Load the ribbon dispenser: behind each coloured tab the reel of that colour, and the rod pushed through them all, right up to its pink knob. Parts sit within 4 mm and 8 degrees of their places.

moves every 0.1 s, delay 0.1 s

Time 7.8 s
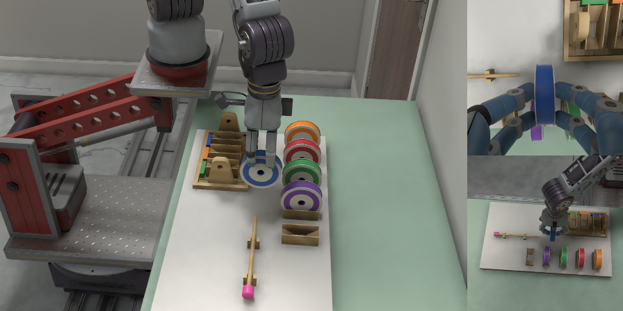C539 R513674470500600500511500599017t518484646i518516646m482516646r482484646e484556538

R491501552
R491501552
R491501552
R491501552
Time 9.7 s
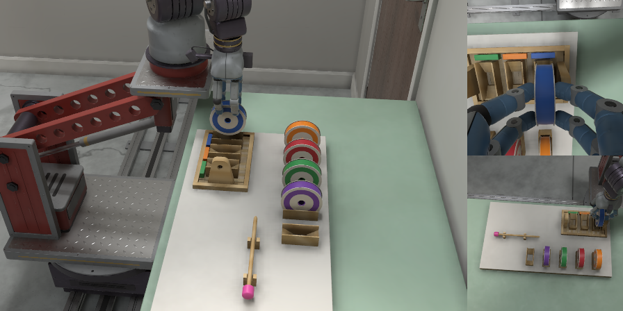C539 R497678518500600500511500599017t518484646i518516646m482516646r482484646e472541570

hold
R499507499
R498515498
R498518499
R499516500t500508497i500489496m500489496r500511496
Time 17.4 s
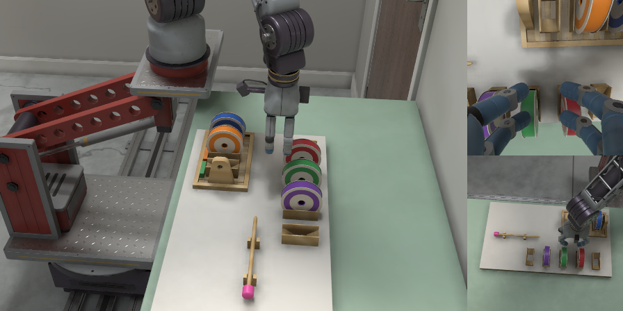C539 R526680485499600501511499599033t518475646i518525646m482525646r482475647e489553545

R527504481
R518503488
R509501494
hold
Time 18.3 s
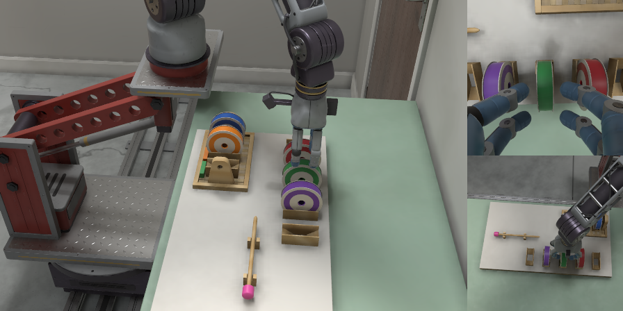C539 R536682478500600500511500599032t518476646i518524646m482524646r482476647e496559539

R500516500t500504500i500496500m500496500r500505500
R500510501t500504500i500496500m500496500r500505500
Ri500496500m500496500r500505500
Rt500501499i500498499m500498499r500502499
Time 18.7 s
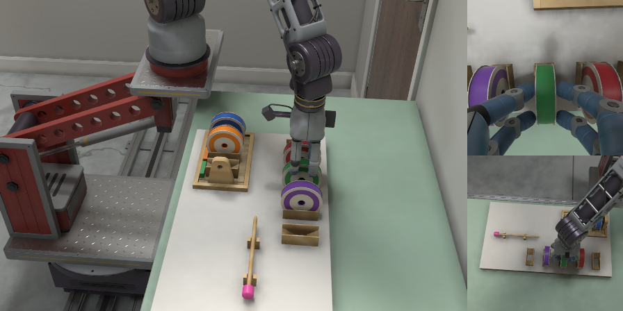C539 R536689478500600500511500599021t518483646i518519646m482519646r482482647e498562536

Rt500505498i500492497m500492497r500508497
R499499500t500510496i500486494m500486494r500514494
R496492500t500511496i500485494m500485494r500515494
R491483501
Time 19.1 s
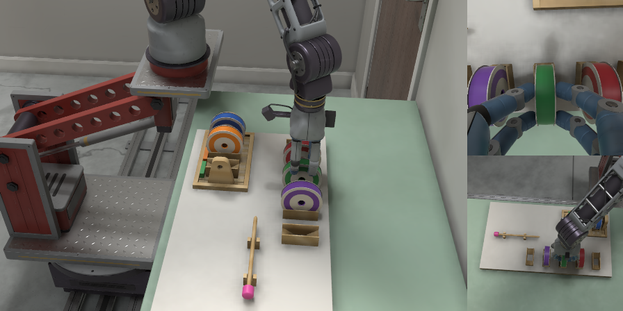C539 R536688478500600500511500599018t518484646i518517646m482517646r482484646e498562536

R480475502m500486495
R469472505
R460476511
R458483518
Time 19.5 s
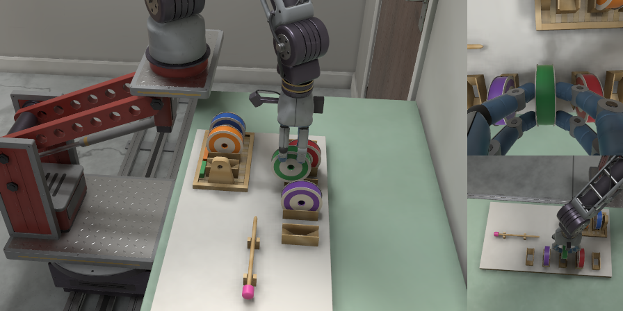C539 R528679479500600500511500599017t518484646i518517646m482517645r482484646e491556541

R457493523
R457501525
R456506521
R457507514
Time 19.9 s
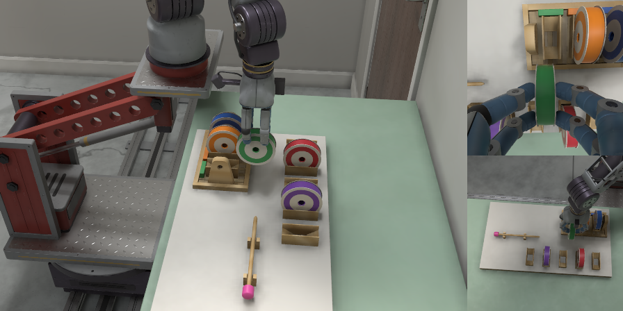C539 R509675488500600500511500599017t518484646i518517646m482517645r482484646e480548550

R466507508
R477505504
R488502502
hold
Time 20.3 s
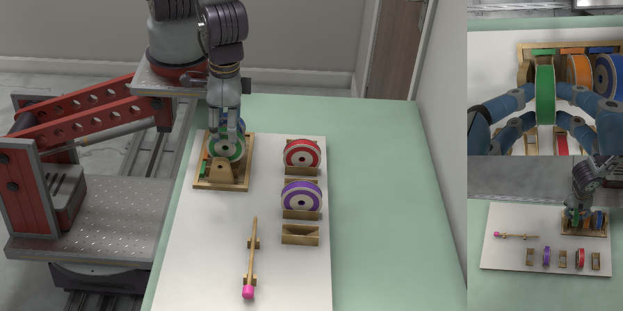C539 R495678492500600500511500599017t518484646i518517646m482517645r482484646e474546553

hold
hold
R500508499500499500500
R500515498
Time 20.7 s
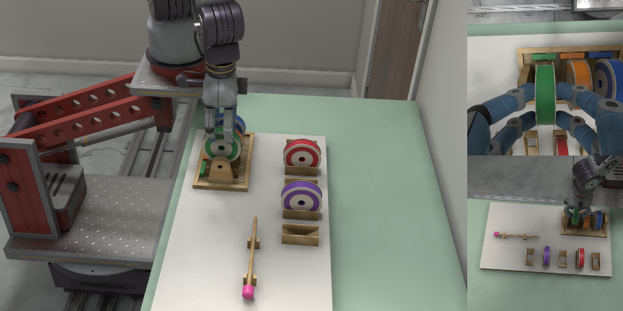C539 R493678492500600500511500599017t518484646i518517646m482517645r482484646e474546553

R500518499500499500500
R500516500t500507497i500489496m500490496r500510496
R500511501t500502499i500496499m500496499r500504499
R500505500t500499500i500501500m500501500r500499500
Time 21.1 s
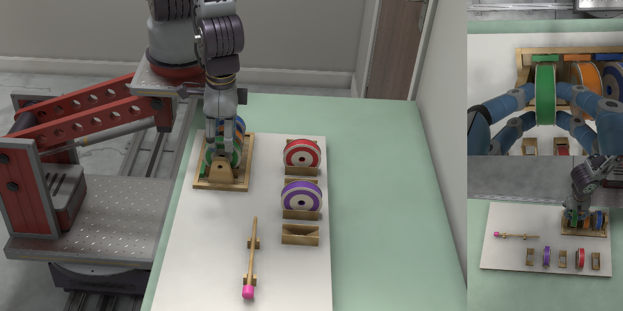C539 R493685491500600500510500600017t518484646i518517646m482517645r482484646e476549548

hold
Ri500501500m500501500
Rt500499500r500499500
Ri500501500m500501500
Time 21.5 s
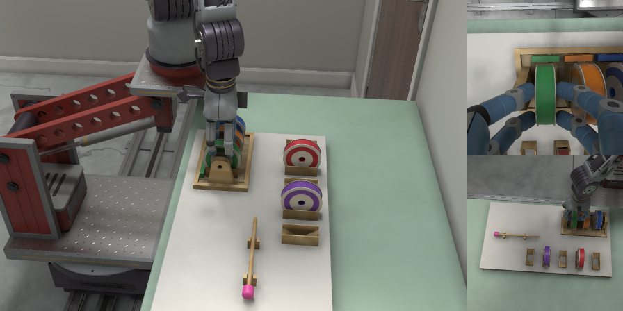C539 R493686491500600500510500600021t518483646i518519646m482519646r482482646e476549547

R500498500t500499500
R500490500500502500500t500495500i500504500m500504500r500495500
R500480500500505500500t500494500i500505500m500505500r500494500
R500473498500510500500
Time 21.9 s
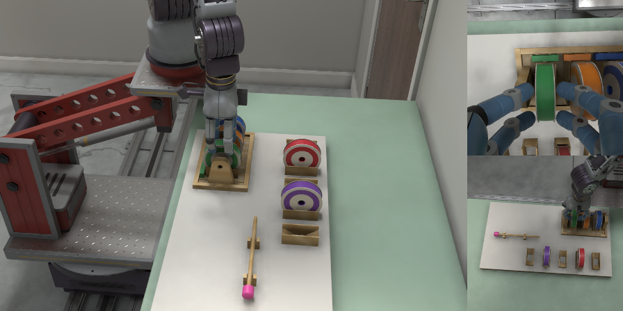C539 R493683491500600500512500599027t518479646i518521646m482521646r482479646e475548548

R501472493500515500500
R502483482500517500500
R504496471500518500500
R504506464500519500500t500499501m500501501
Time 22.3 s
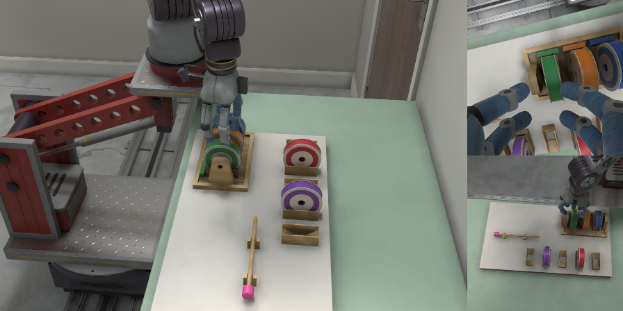C539 R494674486500600500533500594033t518476646i518525646m482524646r482476646e474546553

R504509461500519500500
R505510460500518500500
R506510460500518500500
R505510460500518500500
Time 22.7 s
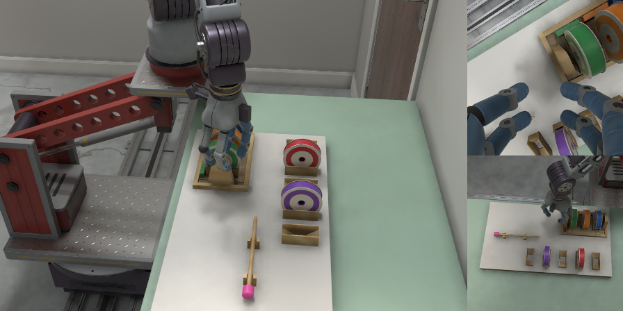C539 R496678469500600501558500582034t518475647i518525646m482525647r482476646e476553540

R505510459499518500500
R505510460499518500500
R505510460499518500500
R504510460499518500500
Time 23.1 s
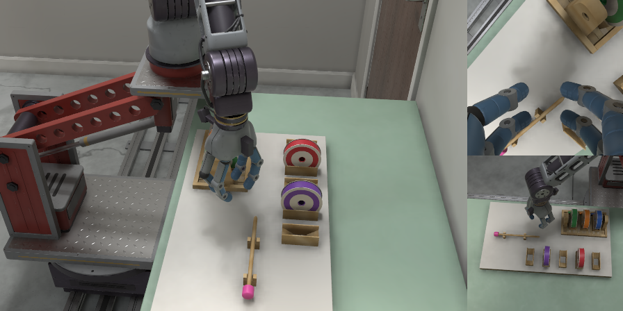C539 R499682452500600501577500563034t518475647i518525646m482525647r482476646e479562527

R505510460500518500500
R505510460500518500500
R505510460499518500500
R505509460499518500500
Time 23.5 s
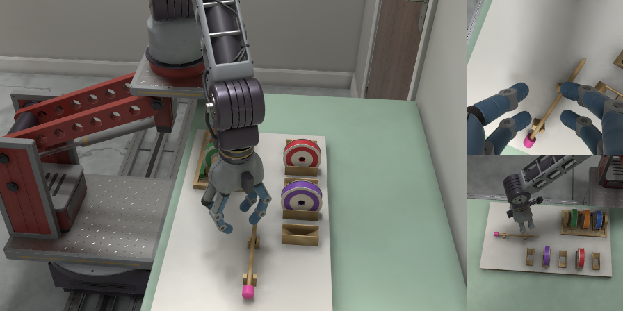C539 R501686435500600501592500540034t518475647i518525646m482525647r482476646e481574515

R505510460499518500500
R505510460499519500500
R505510460499518500500
R505510460499518500500
